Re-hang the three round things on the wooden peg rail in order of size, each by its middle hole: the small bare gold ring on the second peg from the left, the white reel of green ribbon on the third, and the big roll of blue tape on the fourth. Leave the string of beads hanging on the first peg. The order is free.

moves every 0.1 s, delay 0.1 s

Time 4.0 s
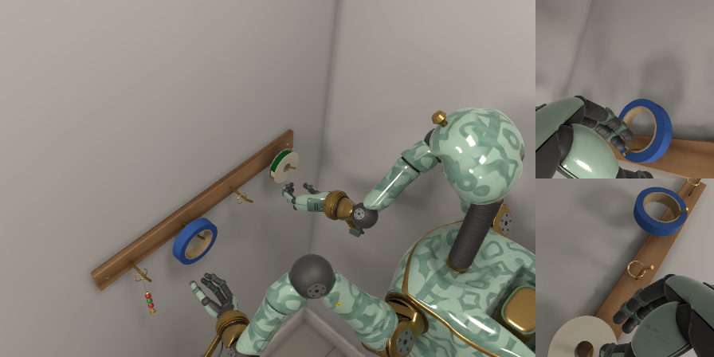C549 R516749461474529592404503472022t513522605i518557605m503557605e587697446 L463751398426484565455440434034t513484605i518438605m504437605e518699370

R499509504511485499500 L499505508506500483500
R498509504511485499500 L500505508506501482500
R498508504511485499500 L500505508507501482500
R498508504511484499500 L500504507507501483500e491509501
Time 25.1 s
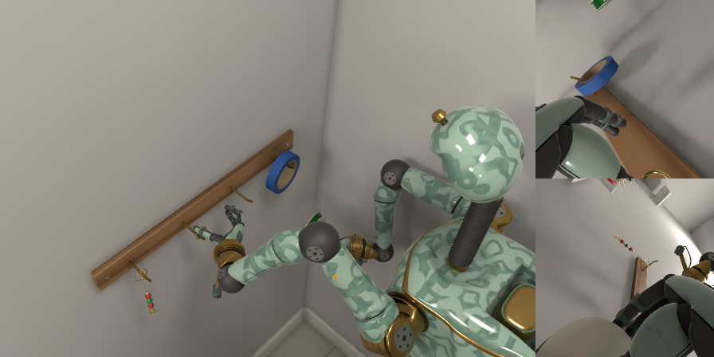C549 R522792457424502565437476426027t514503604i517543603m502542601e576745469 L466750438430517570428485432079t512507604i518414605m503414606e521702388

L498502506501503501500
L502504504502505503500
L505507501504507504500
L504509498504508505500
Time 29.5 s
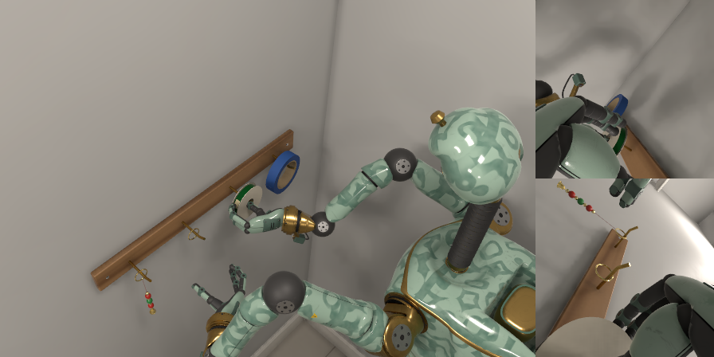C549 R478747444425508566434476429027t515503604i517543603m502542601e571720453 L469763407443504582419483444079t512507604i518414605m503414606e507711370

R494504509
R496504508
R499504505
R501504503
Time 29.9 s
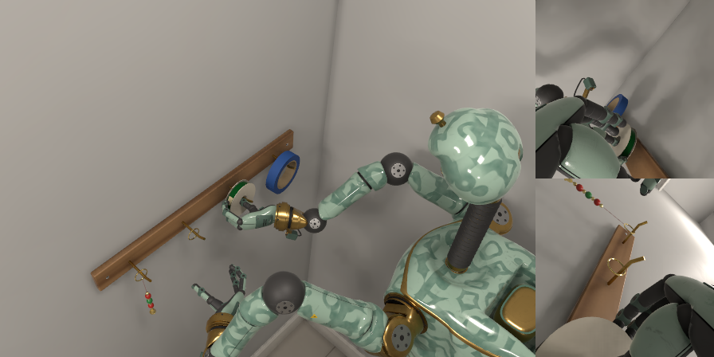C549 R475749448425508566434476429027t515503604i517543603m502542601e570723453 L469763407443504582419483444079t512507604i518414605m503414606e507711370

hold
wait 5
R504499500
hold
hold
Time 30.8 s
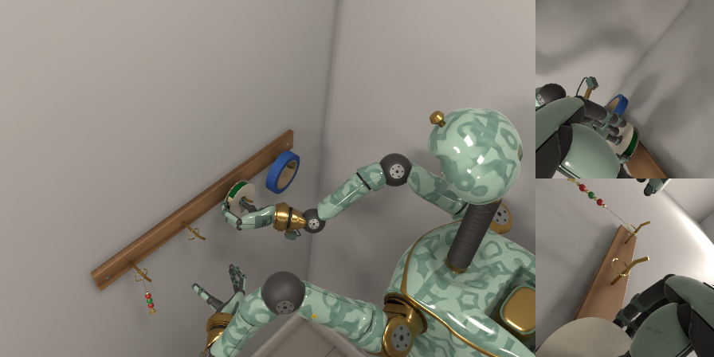C549 R474749448425508566434476429027t515503604i517543603m502542601e570724453 L469763407443504582419483444079t512507604i518414605m503414606e507711370

hold
Rt498493499i500504500m499507502
Rt498492500m499507503
Rt497490499i499505500m499508503
Rt496490498i499506501m499507502
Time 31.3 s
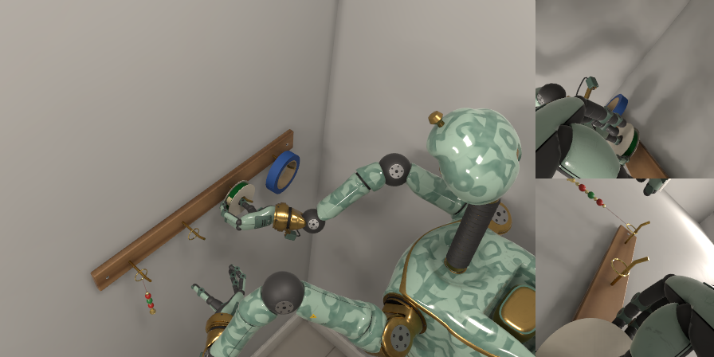C549 R474749448425508566434476429035t514499605i517546603m502547603e570724453 L469763407443504582419483444079t512507604i518414605m503414606e507711370

Rt496494499i500504501m499503501
Rt496498499
Rt496500499m500499499
Rt496499499
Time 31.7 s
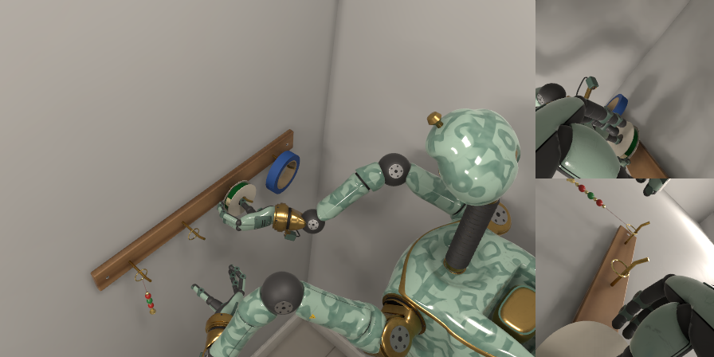C549 R474750448425508566434476428041t513497605i517551604m501552604e570724454 L469763407443504582419483444079t512507604i518414605m503414606e508711370

hold
hold
R508501501
R514503499
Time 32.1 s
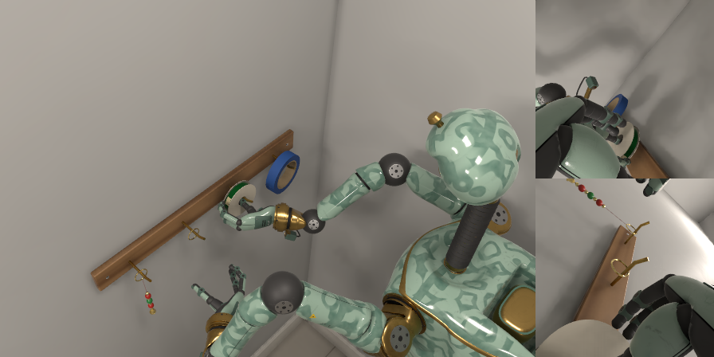C549 R474750448425508566434476429040t513499605i517551604m501551603e570724454 L469763407443504582419483444079t512507604i518414605m503414606e507711370

R523502489e502498503
R530500478
R534499469
R535500465m501500501
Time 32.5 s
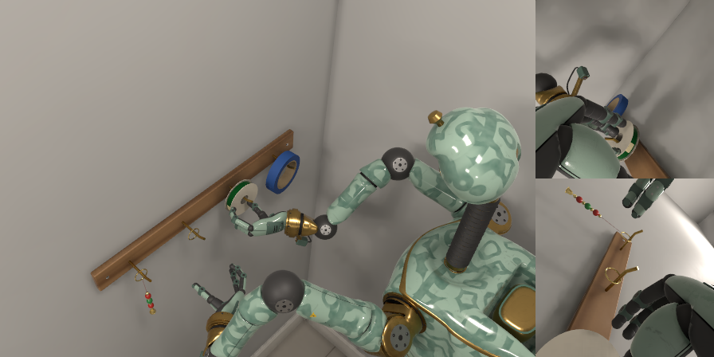C549 R485750442425508566434476429043t510495604i517551604m501551603e572719454 L470763408443504582419483444079t512507604i518414605m503414606e507711370

R527501471i500500501
R517501481m502500502 L500501500
R509501492e498503498
hold
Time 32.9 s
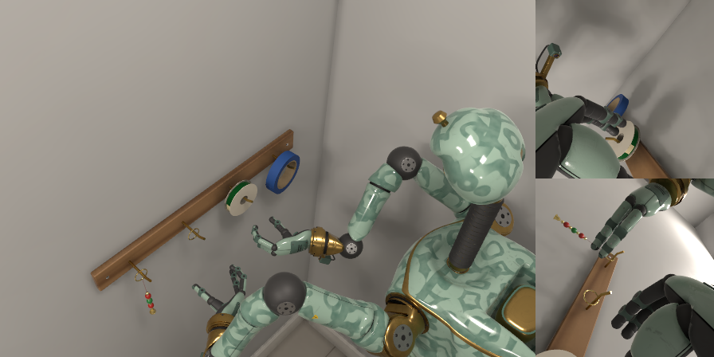C549 R494751430425508566434476428043t509495604i517551605m502551605e572717451 L469763407443504582419483444079t512507604i518414605m503414606e507711370

Ri501500500
R503499500 L503498500
hold
hold
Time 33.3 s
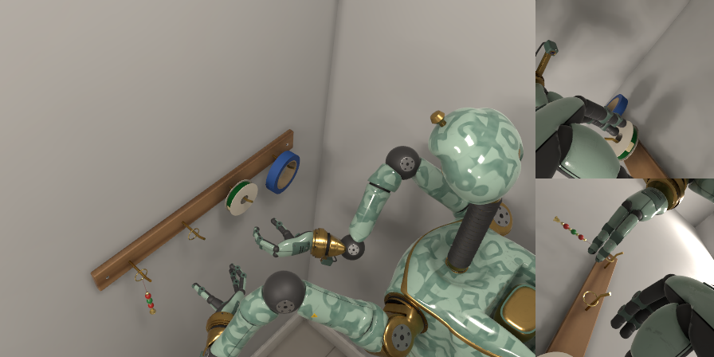C549 R495751431425508566434476429043t509495604i518551605m503551605e572717451 L470763407443504582419483444079t512507604i518414605m503414606e507711370

L502500499
hold
R502500501
hold
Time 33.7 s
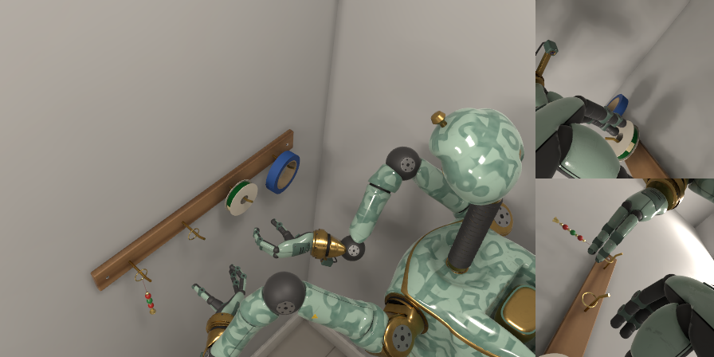C549 R495751430425508566434476429043t509495604i518551605m503551605e572717451 L470763407443504582419483444079t512507604i518414605m503414606e507711370

hold
hold
hold
hold
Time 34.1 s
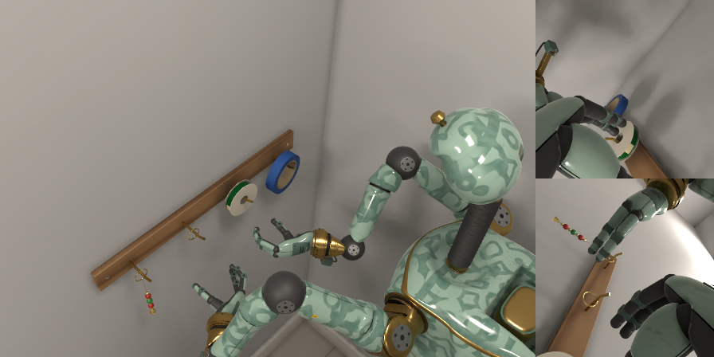C549 R495751431425508566434476429043t509495604i518551605m503551605e572717451 L470763407443504582419483444079t512507604i518414605m503414606e507711370

hold
hold
hold
hold
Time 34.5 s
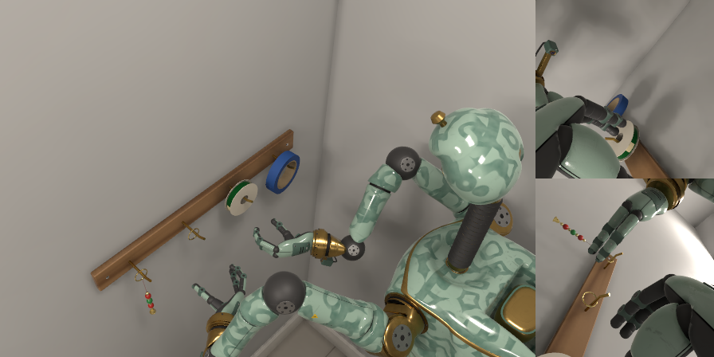C549 R495751431425508566434476429043t509495604i518551605m503551605e572717451 L470763407443504582419483444079t512507604i518414605m503414606e507711370

done
